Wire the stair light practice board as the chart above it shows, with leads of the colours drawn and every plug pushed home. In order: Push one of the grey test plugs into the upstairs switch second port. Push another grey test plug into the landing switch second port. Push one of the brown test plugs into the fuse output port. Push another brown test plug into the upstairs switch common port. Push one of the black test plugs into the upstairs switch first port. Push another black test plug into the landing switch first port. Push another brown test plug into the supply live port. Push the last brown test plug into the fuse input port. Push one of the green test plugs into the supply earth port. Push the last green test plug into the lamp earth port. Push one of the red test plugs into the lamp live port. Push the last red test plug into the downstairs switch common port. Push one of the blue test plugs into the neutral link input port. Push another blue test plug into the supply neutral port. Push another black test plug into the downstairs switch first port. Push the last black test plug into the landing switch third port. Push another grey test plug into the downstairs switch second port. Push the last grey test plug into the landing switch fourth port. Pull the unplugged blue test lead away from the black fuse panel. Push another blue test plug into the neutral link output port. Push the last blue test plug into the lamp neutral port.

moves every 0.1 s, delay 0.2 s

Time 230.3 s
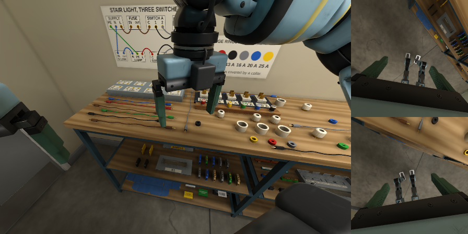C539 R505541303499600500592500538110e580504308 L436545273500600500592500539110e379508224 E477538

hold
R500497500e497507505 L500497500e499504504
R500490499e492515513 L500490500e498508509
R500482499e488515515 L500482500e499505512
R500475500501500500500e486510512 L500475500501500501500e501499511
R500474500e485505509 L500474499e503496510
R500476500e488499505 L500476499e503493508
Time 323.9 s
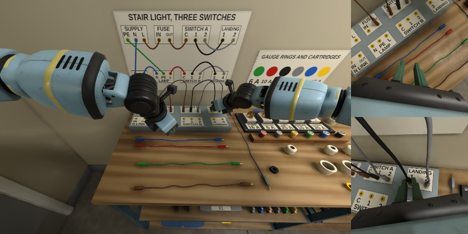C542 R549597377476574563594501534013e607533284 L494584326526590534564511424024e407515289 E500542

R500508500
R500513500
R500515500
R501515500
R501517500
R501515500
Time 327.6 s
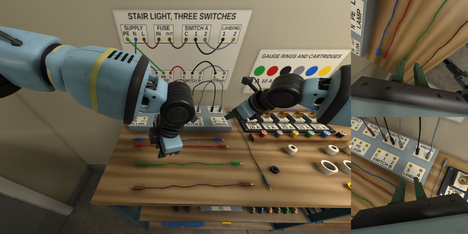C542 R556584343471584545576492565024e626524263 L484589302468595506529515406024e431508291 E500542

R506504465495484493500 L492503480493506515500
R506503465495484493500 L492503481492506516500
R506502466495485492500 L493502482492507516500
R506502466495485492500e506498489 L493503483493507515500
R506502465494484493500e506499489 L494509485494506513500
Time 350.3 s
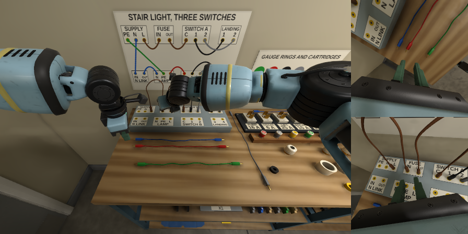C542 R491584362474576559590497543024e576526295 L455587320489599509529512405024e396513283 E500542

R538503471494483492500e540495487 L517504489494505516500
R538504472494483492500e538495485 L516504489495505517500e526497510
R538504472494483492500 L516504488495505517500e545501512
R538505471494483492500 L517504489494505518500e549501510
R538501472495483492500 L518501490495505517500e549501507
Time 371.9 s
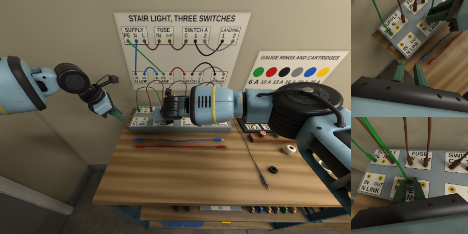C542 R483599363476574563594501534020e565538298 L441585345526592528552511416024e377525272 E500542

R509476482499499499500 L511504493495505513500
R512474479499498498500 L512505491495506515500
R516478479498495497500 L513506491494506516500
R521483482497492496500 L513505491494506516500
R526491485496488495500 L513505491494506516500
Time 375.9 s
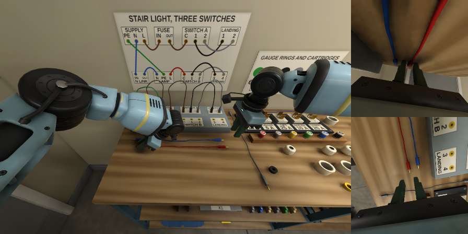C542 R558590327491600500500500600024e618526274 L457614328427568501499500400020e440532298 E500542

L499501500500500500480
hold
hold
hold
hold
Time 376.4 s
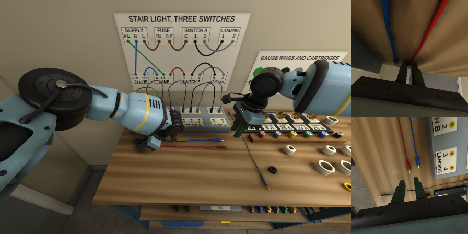C542 R558590327491600500500500600024e618526274 L456614329427568502498501400013e440532298 E500542

L499499499
L500496499
R499500500500500498500 L501492500500500497500
R497501500500500496500 L502490500500500495500
R495502500500500492500 L502490500500500491500
R493503500500500489500e481490513 L503491500499500488500
R491504500500500486500e474488517 L504493500499499484500
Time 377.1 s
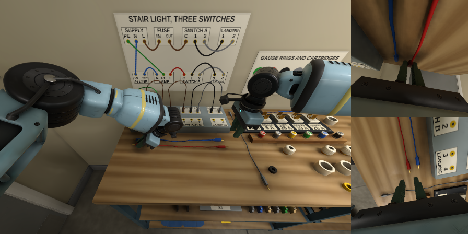C542 R556590327498600500501500600024e615525277 L457610328432574501498500400013e436528298 E500542

R490504500500500484500e469489519 L504495500500499482500
R489503501500500483500 L505495501500500482500
R489504500500500482500 L505495500500500482500
R489502500501500482500 L506494500500500482500e469495493
R489503500500500482500 L506495499500500482500e471497492
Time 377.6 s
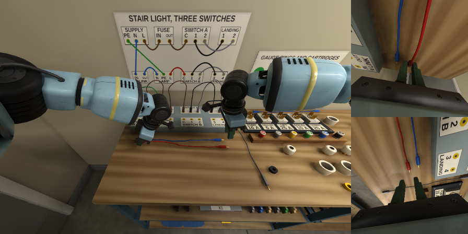C542 R551592327527596500501500600024e598520286 L460606328458591501499500400013e420524295 E500542

R489503500500500483500 L506494500500500482500e470500492
R489503500500500483500 L506494500499500482500e470503491
R489502500500500483500 L505494500499500484500
R489504500499500483500 L504496500500500487500
R490507500500499485500 L503496500500500490500
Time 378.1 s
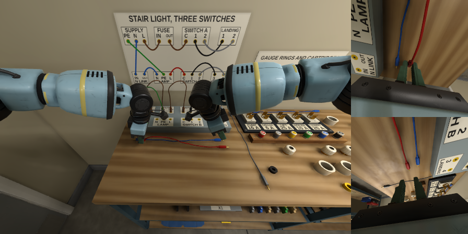C542 R545594327556583500501500600024e577519294 L463604328490599500499500400013e405524291 E500542

R491512500500499487500 L502498500500500494500
R494515500500500490500 L502499500500500497500
R496516500500500494500
R499514500500500497500
R500512500e495506501
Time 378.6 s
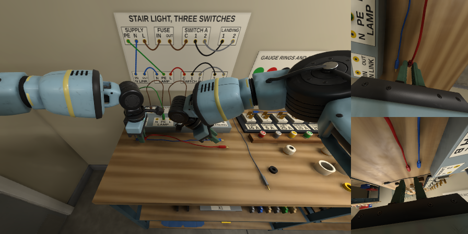C542 R541600327573569499501500600024e562526297 L464602328500600500499500400013e400526289 E500542

R500507500e497501500
hold
hold
hold
hold
R504504500500500500496
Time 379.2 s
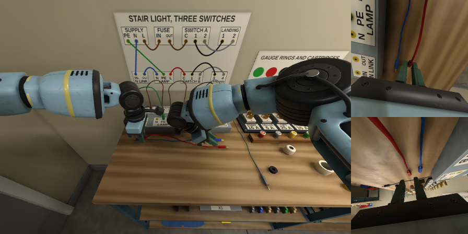C542 R541603327573568499501500600024e560528297 L464602328500600500499500400013e400526289 E500542

R509509500
R515514499
R519517500500499500500
R518517500
R515514500
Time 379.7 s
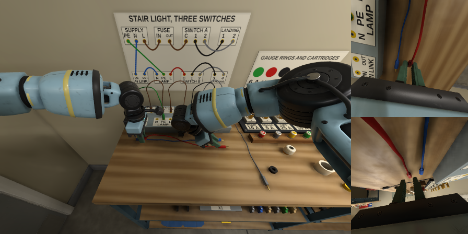C542 R547608327573568500500500600020e564530298 L464602328500600500499500400013e400526289 E500542

R510509500
R506506500
R503503500
hold
hold
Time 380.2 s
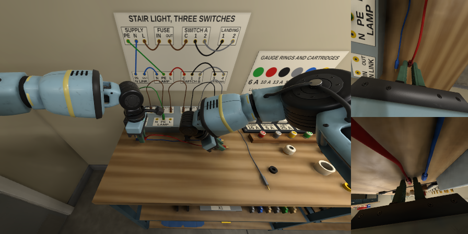C542 R551613327573568500500500600020e568532298 L464602328500600500499500400013e400526289 E500542

R501501500500500500481
hold
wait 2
R500499499
R500496499
R498490500
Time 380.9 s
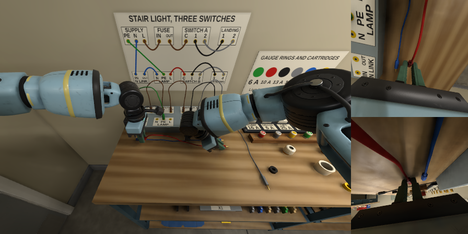C542 R552613327573568501499500600013e568532298 L464602328500600500499500400013e400526289 E500542

R497485500
R496484500e499488498
R498488500e499489498
R499493500
R499497500
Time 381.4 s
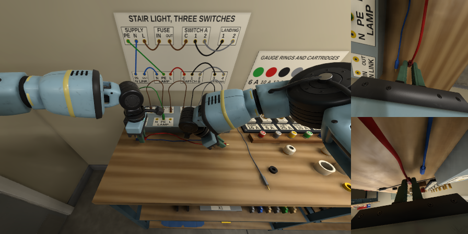C542 R550607327573568500500500600013e568528297 L464602328500600500499500400013e400526289 E500542

hold
hold
hold
R499497500501501501500 L501497500500499500500
R498493501501502502500 L503494501501498499500
R497491501503503504500 L506491503502495497500
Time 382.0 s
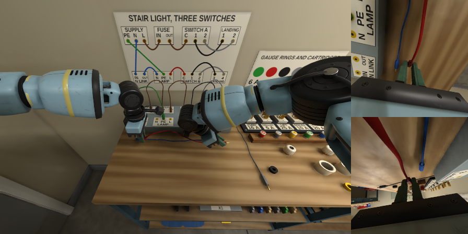C542 R550605327573568500500500600013e568527297 L464602328500600500499500400013e400526289 E500542

R495490502505505507500 L508491505503492496500
R494491502506507510500 L510491507504489495500
R494492503508508512500 L511492509505487494500e499495498
R493493504509509513500 L512494510506485493500e500496499
R493494504509509513500 L512495510506485493500e499495498
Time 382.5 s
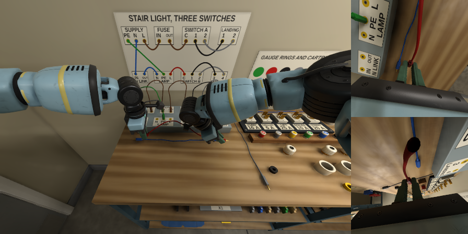C542 R548601328564577500509492599013e574523295 L468598331506600506513505401013e400524289 E500542

R493495504509509513500 L512496510506485492500
R493494504509509513500 L512495511506484492500
R493493504509510514500 L511495511506484493500
R494494504509510514500 L511495511506484493500
R494494505509509513500 L511495510507484492500
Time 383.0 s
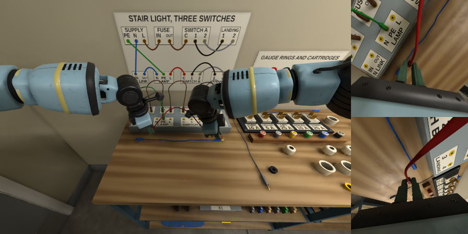C542 R544597330544590505529480594013e584520292 L474595336516597520542511410013e400523288 E500542

R493494505509509513500e517494492 L511495510507485492500
R493493504509509513500e516494492 L510495511506485493500
R493493505509510513500 L510495511505484493500
R493493505509510514500 L511496511506484493500
R494493505509509514500 L511496510506484493500
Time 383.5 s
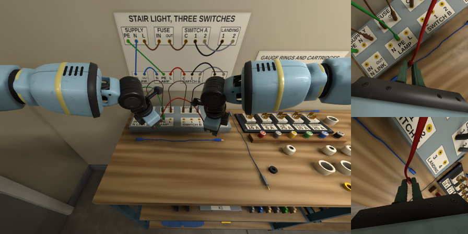C542 R540594333523596516551475583013e593518288 L480592342521591536568513428013e402522289 E500542

R494492505509509514500 L510494510506484492500e510496503
R493492506509509513500 L510494510506484492500e510496503
R494492506509509513500 L509494511507484493500e510500504
R494492505509509513500 L509495511506484493500
R494492505509510513500 L509496511506485493500
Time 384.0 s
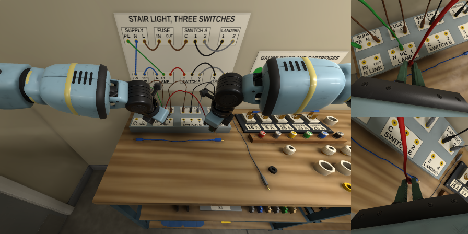C542 R537590336502595530570477568013e602520284 L485590348520583552587509452013e406521291 E500542

R494491506509510514500 L509496511506485493500
R494492506509509514500 L508499513505487494500
R494491505509509513500 L507503516504490495500
R494491506509509513500 L506510518503493497500
R494491506509509513500e509503494 L505513519502496498500e515510506
